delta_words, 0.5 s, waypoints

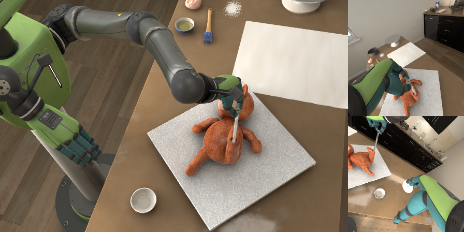R -293 761 415, 0 100 0, 88 0 -48, 96, tips 15 -12 123, 21 106 124, 4 106 125, -13 107 122, -28 104 102. L 103 813 528, 31 94 -16, -47 1 -88, 5, tips 13 -31 125, 16 -58 126, 7 -45 63, -10 -42 56, -22 -42 51. Camera 1183, -7 84 53, 100 8 0

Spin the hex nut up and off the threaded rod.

R right 0 L right 0 tipaway 0 open 7t502504499i499493500m500500505r500502505l500501503
